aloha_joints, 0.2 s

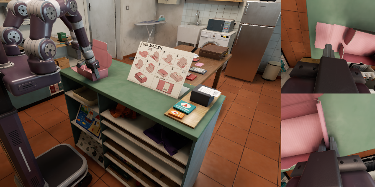R joints -20 20 49 91 -55 11 77, 433 -92 32, 25 -8 -97, -8 -99 6, 14. L joints 1 33 22 89 2 35 -6, 486 194 93, 1 -2 -100, -5 -100 2, 0. Torso joints 779. Base. Camera -267 -1028 551, 69 52 -50, 62 -78 4
[0.021, 0.579, 0.383, 1.557, 0.031, 0.615, -0.100, 0.00, -0.348, 0.357, 0.861, 1.595, -0.955, 0.200, 1.352, 0.15, 0.779, 0.000, 0.000, 0.000]

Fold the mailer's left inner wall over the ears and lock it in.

[0.122, 0.624, 0.397, 1.531, 0.000, 0.581, -0.174, 0.00, -0.352, 0.363, 0.863, 1.588, -0.956, 0.210, 1.356, 0.11, 0.779, 0.000, 0.000, 0.000]
